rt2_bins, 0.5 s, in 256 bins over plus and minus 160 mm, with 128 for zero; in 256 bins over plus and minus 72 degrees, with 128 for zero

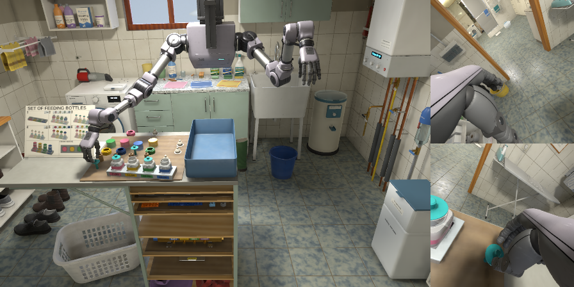R 591 -618 76, 0 0 -100, 94 -34 0, 26, tips 14 26 124, 22 67 126, 5 67 125, -11 40 66, -27 37 59. L 593 425 471, 0 0 -100, -100 0 0, 96, tips 15 12 123, 26 -105 124, 5 -106 125, -16 -106 122, -40 -102 103. Base. Camera 1923 54 851, -88 -2 -47, -1 100 -3

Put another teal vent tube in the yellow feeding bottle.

0 128 128 125 128 128 128 237 128 134 128 127 119 128 128 120 128 128 128 128 128 128 128 128 128 128 128 128 128 0 128 128 128 128 128 128 128 128 128 128 128 128 128 128 128 128 128 128
